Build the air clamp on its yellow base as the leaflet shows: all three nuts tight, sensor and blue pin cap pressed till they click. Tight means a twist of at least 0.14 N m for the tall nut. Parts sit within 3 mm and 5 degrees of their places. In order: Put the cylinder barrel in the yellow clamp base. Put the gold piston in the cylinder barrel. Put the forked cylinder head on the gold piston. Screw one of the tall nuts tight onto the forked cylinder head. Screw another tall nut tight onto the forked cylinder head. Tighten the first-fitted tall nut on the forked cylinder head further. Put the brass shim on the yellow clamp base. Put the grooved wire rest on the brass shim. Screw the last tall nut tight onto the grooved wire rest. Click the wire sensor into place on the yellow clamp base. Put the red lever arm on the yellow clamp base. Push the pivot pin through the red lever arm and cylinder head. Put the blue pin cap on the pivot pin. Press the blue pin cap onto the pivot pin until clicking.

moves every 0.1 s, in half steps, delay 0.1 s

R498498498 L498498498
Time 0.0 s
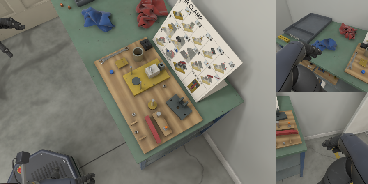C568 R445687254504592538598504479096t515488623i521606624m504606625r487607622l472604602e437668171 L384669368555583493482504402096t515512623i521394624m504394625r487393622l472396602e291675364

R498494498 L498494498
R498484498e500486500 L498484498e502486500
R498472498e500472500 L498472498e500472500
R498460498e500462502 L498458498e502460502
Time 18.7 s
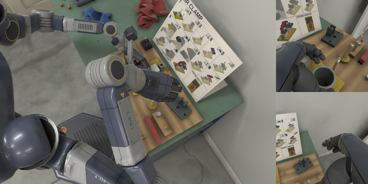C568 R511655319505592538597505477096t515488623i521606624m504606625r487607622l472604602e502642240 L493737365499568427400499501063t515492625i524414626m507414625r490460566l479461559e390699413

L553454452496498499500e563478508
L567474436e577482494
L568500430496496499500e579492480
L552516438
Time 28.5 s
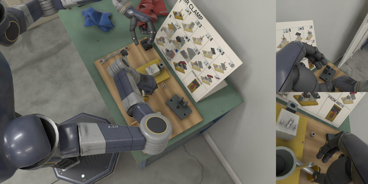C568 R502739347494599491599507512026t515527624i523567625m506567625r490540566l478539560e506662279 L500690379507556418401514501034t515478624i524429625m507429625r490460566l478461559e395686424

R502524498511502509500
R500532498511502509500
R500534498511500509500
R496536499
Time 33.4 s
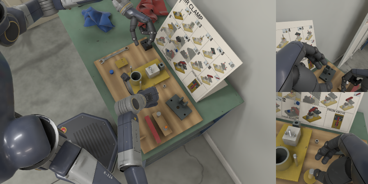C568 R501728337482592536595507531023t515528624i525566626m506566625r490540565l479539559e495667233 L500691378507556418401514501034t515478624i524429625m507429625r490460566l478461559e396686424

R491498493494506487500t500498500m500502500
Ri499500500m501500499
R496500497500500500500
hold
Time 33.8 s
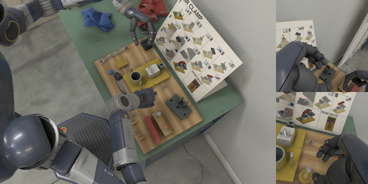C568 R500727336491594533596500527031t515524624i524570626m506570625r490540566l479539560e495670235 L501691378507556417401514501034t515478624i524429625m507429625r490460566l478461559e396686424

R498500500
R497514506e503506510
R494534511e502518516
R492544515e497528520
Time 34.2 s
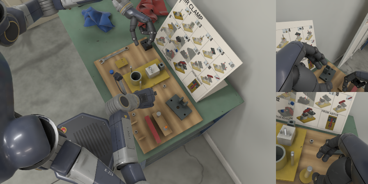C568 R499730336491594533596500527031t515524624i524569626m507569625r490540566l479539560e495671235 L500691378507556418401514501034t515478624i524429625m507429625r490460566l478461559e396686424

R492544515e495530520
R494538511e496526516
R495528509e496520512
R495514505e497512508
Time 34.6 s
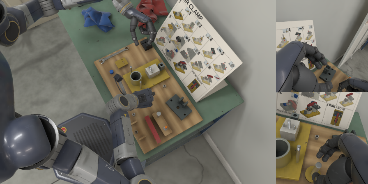C568 R498739340491594533596500527031t515524624i524569626m507569625r490540566l479539560e494677239 L501691378507556418401514501034t515478624i524429625m507429625r490460566l478461559e396686424

Re500502502
R498500498
hold
Rt500502500i500497500m500498500
Rt500504500i500494500m500496500
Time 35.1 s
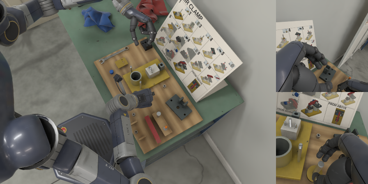C568 R498740340491594533596500527031t515524624i524569626m507569625r490540566l479539560e494679240 L501691378507556418401514501034t515478624i524429625m507429625r490460566l478461559e396686423

Rt500504500m500496500
Rt500504500i500494499m500496500
Rt500504500i500494499m500496500
Ri500495500m500496500
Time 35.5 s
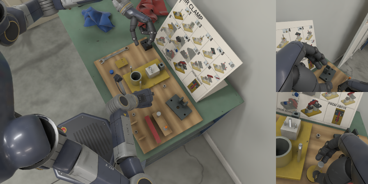C568 R498740340491594533596500527020t515528624i524562625m507565625r490540566l479539560e494679240 L501691378507556418401514501034t515478624i524429625m507429625r490460566l478461559e396686423

Rt500503500i500496500m500495500
Rt500504500i500496500m500495500
Ri500495500m500495500
Rt500504500m500495500
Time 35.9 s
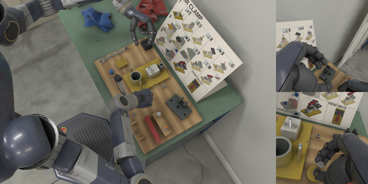C568 R498740340491594533596500527011t515532624i524557625m507559625r490540566l479539560e494679240 L501691378507556418401514501034t515478624i524429625m507429625r490460566l478461559e396686423

Rt500499500i500495500m499500500
Rt501508498i499497499m499497499l500500499
Rt502519493i498493496m499492495r500500497l500500498
Rt502523491i497492495m499490494l501500497
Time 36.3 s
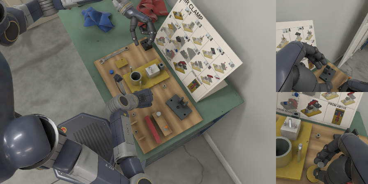C568 R498740340491594533596500527007t515534624i524554626m506557625r490540566l479539559e494679240 L501691378507556418401514501034t515478624i524429625m507429625r490460566l478461559e396686423

Rt502518493i498492496m500491495
Rm500490496r500500497l501501497
hold
Rr499500497l500500498
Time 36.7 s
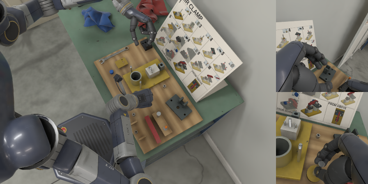C568 R498740340491594533596500527005t515536623i524554625m506558625r491540562l479540556e494679240 L501691378507556418401514501034t515478624i524429625m507429625r490460566l478461559e396686423

Rt501517494r499500497l500500498
hold
R498490500r500501497l500501498
R498478500
R498480500
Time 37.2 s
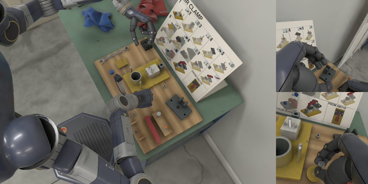C568 R498740340491594533596500527005t515536623i524554625m507557625r490540559l479540553e494678240 L501691378507556418401514501034t515478624i524429625m507429625r490460566l478461559e396686423

Rm499489495r500501499l500501498
R498494498t501518493i498491497r500501499
R498496498t502521492i498490496m499487494
R498496498t502525489i497488495m499486492r500501499
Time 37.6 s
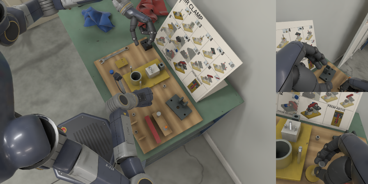C568 R498737340491594533596500527005t515536624i524554625m506557625r490542557l478541551e494678240 L501691378507556418401514501034t515478624i524429625m507429625r490460566l478461559e396686423

R498484500
R498464500e512480502
R498440502e518468504
R497420504e521462509
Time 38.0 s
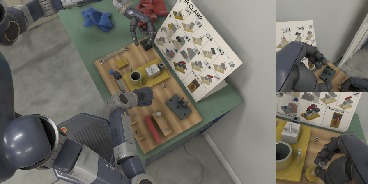C568 R498734340491594533596500527004t515536623i523553625m506557625r490542556l478542551e495676240 L501691378507556418401514501034t515478624i524429625m507429625r490460566l478461559e396686423

R495406509e524458517
R492398515498500498500e528454530
R488406533496502497500e534456563
R483422554496502497500e537458590
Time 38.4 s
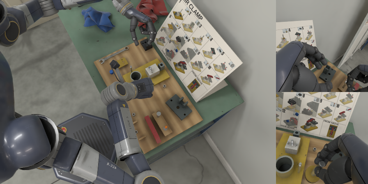C568 R498714342492594532596499527004t515537623i523553625m506557625r490542556l478542551e501666243 L501690378507556418401514501034t515478624i524429625m507429625r490460566l478461559e396686424

R476456576495502495500e529474619
R470494589493502495500e515494631
R477534572495502495500e499514601
R484564542497502496500e491528557
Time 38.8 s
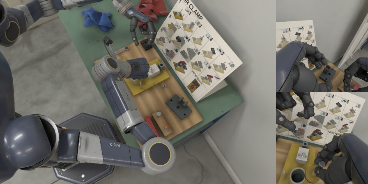C568 R493704358494596528597498525004t515537623i523553625m506557625r490542556l478542551e507661268 L501691378507556418401513501034t515478624i524429625m507429625r490460566l478461559e396686424

R492564517e491530525
R496546503e493522507
R499524496
hold
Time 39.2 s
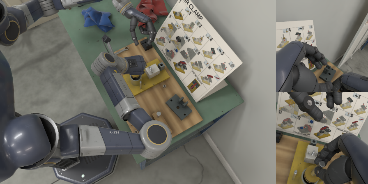C568 R491717364496596526597497524004t515537623i523554625m506557625r490542556l478542551e505666276 L500691378507556417401514501034t515478624i524429625m507429625r490460566l478461559e396686424

R500500498
Rt502523490m499485492
hold
R498504498500500498500
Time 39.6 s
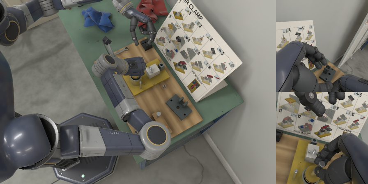C568 R492718364496596526597497525004t515537623i523553625m507557625r490542556l478542551e505667275 L500691378507556417401514501034t515478624i524429625m507429625r490460566l478461559e396686423

R498512498501500494500
hold
R496502497
R498498498
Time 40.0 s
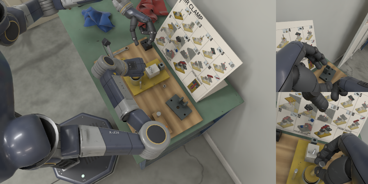C568 R492720364499596527597494525004t515536623i523553625m507557625r490542556l478542551e505668276 L501691378507556417401514501034t515478624i524429625m507429625r490460566l478461559e396686423

hold
hold
hold
R498498498498500500500
R498502498
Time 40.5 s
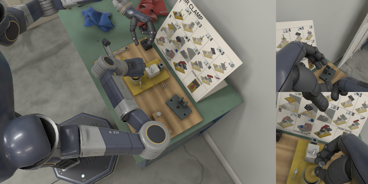C568 R492720364499596527597494525004t515536623i523553625m507557625r490542556l478542551e505668276 L501691378507556417401514501034t515478624i524429625m507429625r490460566l478461559e396686423

R498506498498500498500m498484491
R498508498
R498508498
Rt503525490i498490496
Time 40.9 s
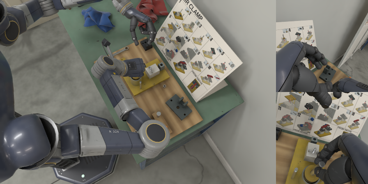C568 R492722364500597525597494525004t515536623i523553624m509557625r490542556l478542551e505669277 L500691378507556417401514501034t515478624i524429625m507429625r490460566l478461559e396686423

R500500498
hold
hold
R498514498e500502500
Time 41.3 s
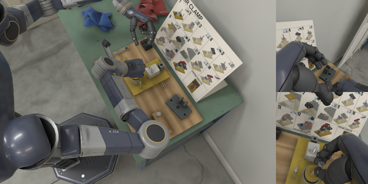C568 R492723364500597525597494525004t515536624i524552625m510557625r490542556l478542551e504669277 L500691378507556418401514501034t515478624i524429625m507429625r490460566l478461559e396686423

R499532496e496510499
R498538498500500502500e494516499
R498536498i497492496m495483490e494516499
R498532498e494516499
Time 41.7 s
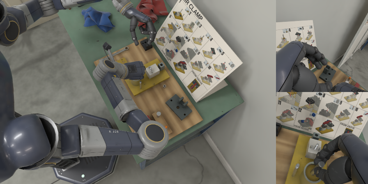C568 R492729364499597525597495525004t515536624i524552625m510557625r490542556l478542551e504671277 L500691378507556417401514501034t515478624i524429625m507429625r490460566l478461559e396686424

R499524496e496510497
R498512498
R498502498t504525490
hold
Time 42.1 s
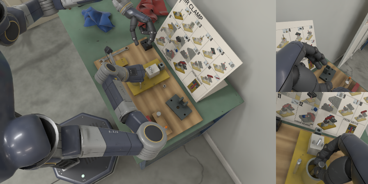C568 R492735364499597525597495525005t515535624i524553624m510557625r490542556l478542551e503674277 L500691378507556418401514501034t515478624i524429625m507429625r490460566l478461559e396686424

hold
R498500498t503519493i498494498m496486493
Rt501507498i499498499m498495498
Rt500499500i500501500m501501500
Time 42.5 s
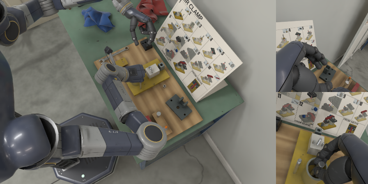C568 R492735364499597525597495525005t516536624i524553624m509557625r490542556l478542551e503674276 L501691378507556417401514501034t515478624i524429625m507429625r490460566l478461559e396686424

Rt500497500i500502500m501502500
Rt500496500i500503500m501503500
Rt500496500i500504500m501504500
Rt499492500i501511500m500509499r500500503l500499503
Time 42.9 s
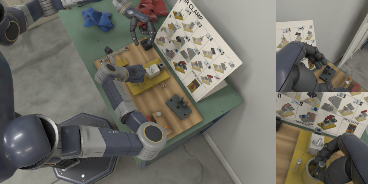C568 R492735364499597525597495525010t516533624i524556625m509560625r490542556l478542551e503674276 L500691378507556417401514501034t515478624i524429625m507429625r490460566l478461559e396686424

Rt499495500i500510500m498508499r500499504
R498498498m497504500r500498507l501498506
Rr500499504l500499503
Rr500500504
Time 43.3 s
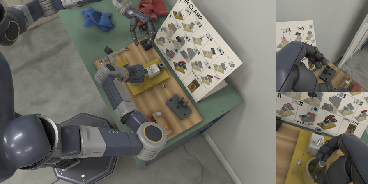C568 R492735364499597525597495525026t515527624i524566625m508568625r490541560l478540554e503674276 L500691378507556417401514501034t515478624i524429625m507429625r490460566l478461559e396686424

Rr500500502l500500502
Rr500500502
Rr500500502
Rr500500502l500500502
R498496498r500499501 Lt500504500i500496500m500496500
R498484498r500499501l501500501 Lt500511500i500489500m500489500
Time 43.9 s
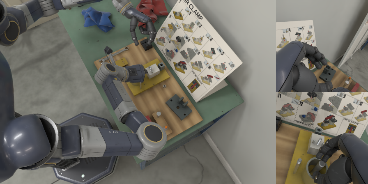C568 R492735364499597525597495525026t515526624i524567625m507567625r490541565l478539558e503674276 L500691378507556417401514501034t515478624i524429625m507429625r490460566l478461559e396686424

R500468498l501500501 L501500496
R503456490502498500500 L506508485502500498500
R509450479506496503500e513472463 L516520472508502497500
R519446460511488509500 L526530455519506492500
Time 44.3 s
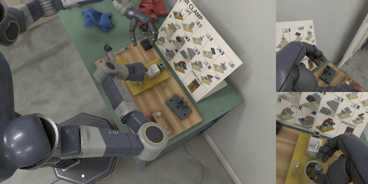C568 R492729363499597525597495525026t515526624i524567625m507567625r490540566l479539560e504672275 L501691377507556418401514501055t515488624i524418625m507419625r490460566l478461559e396687423

R530444441516480514500 L534536444530508488500
R535450430522474515500e484460343 L534540438538510485500e545484496
R536454426524472517500e466448340 L533538436543512483500e549476498
R534458426524472519500e452432357 L530536439547514482500e553472497
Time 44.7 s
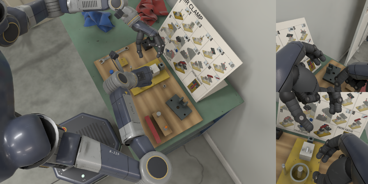C568 R497717353486592536593499538026t515526624i524567625m507567625r490540566l479539560e503664249 L508700367508572431403521511056t515489624i524418625m507418625r490460566l478461559e404685422

R531460431524474517500e452408387 L525534445547514482500e553472495
R527470449519482513500e466406435 L519524460534510484500e539478495
R519480466511488509500e483420478 L511514475522506489500
R513486476509490507500 L508510483517504492500
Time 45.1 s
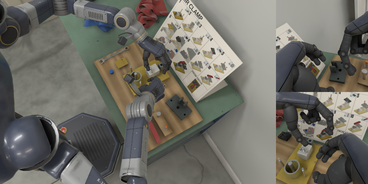C568 R504709338468583546584502554026t515526624i524567625m507567625r490540566l479539560e494646225 L515708356512589456408527528056t515489624i524418625m507418625r490460566l478461559e415679421

R515486478509492505500e487454490 L506512483517504492500
R515486476507492505500 L507512481517504492500
R514484470507490507500 L509514477521506493500
R520476454513484510500 L515520466532508488500
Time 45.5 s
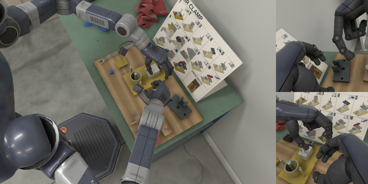C568 R507706333461578548580503560026t515526624i524567625m507567625r490540566l479539560e490638220 L517711352516593467411528535056t515489624i524418625m507418625r490460566l478461559e419677420

R528470439519480513500 L520528456541510483500
R533464432519480513500e453586476 L523534449545514482500
R533462434515482510500e473544490 L525538449549514480500
R525468449509486507500e488520496 L527538451551514478500
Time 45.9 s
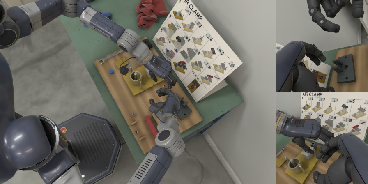C568 R513699320449569552572501569026t515526624i524567625m507567625r490540566l479539560e478660211 L522718344525596493418525550056t515489624i524418625m507418625r490460566l478461559e429674414

R515478466e494506497 L526540453551516478500
R504486482502498500500e496502497 L526542455551516478500
R499494494e500500500 L526544455549514478500
L528548459547514480500
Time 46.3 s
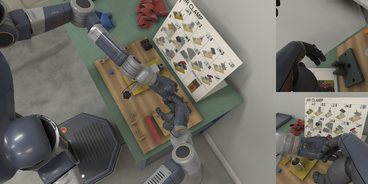C568 R517694312444564552567500574026t515526624i524567625m507567625r490540566l479539560e475663209 L529726334542587525428515568056t515489624i524418625m507418625r490460566l478461559e441674400

L529548465543512483500
L527540481530508488500
L521530493517506492500
L510518499
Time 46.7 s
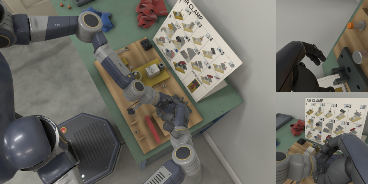C568 R517694311444564552567500574026t515526624i524567625m507567625r490540566l479539560e475662209 L537736327555570546435501576056t515489624i524418625m507418625r490460566l478461559e447677385

hold
hold
hold
hold
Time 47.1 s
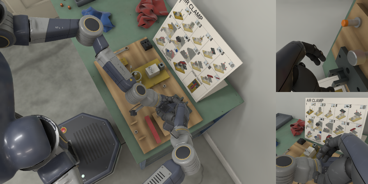C568 R517694312444564552567500574026t515526624i524567625m507567625r490540566l479539560e475662209 L538738327556568547436500577056t515489624i524418625m507418625r490460566l478461559e448678382

hold
L497498504
R496500503
hold
L496498501
